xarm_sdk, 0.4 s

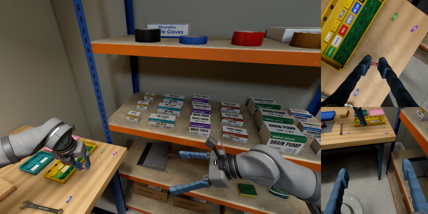R 438 -101 152, 40 74 -54, 91 -40 11, 124. L 567 284 60, 28 -1 -96, 2 -100 2, 16. Camera 110 -8 602, 86 -8 -50, -9 -100 0
right.set_servo_cartesian([437.8, -101.3, 151.9, 168.6, -56.7, 75.7])
right.set_gripper_position(850)
left.set_servo_cartesian([567.4, 284.1, 59.6, 178.9, -16.5, 1.6])
left.set_gripper_position(113)

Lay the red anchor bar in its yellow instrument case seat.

right.set_servo_cartesian([437.9, -101.4, 152.0, 168.6, -56.7, 75.7])
left.set_servo_cartesian([590.7, 318.5, 59.7, 179.0, -15.6, 21.3])
left.set_gripper_position(105)
